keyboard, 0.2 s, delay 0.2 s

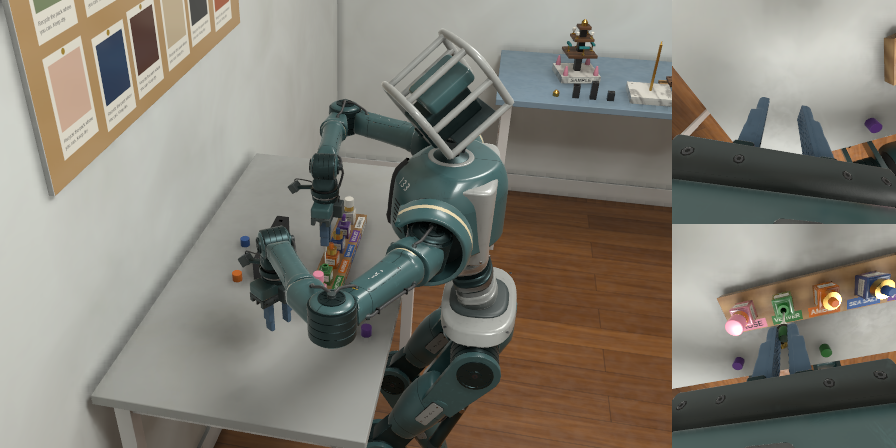R -30 1050 1575, 0 100 0, 21 0 98, 11. L -131 1074 1288, 0 100 0, 74 0 67, 35. Base. Camera 1208, 0 54 84, 100 0 0

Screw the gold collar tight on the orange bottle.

R> f21 x11
